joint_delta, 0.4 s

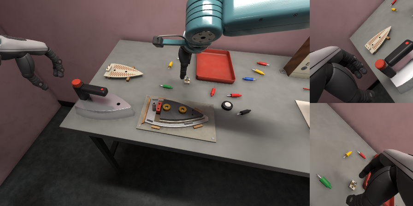R joints 129 31 -112 107 69 -77 96, 595 -143 901, 0 0 -100, 96 -28 0, 28, tips 16 17 124, 15 77 125, 6 43 73. L joints 100 63 -68 118 75 -76 34, 546 244 937, 0 0 -100, -94 35 0, 38, tips 15 -20 125, 24 -73 126, 7 -74 126. Torso joints 160. Base. Camera 212 -8 1205, 63 -7 -77, -10 -99 0

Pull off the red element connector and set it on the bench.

R501392532607524415698501t500500500i500500500m500500502 L500499500500500500500500t500500500i500500500m501500500 B500500500
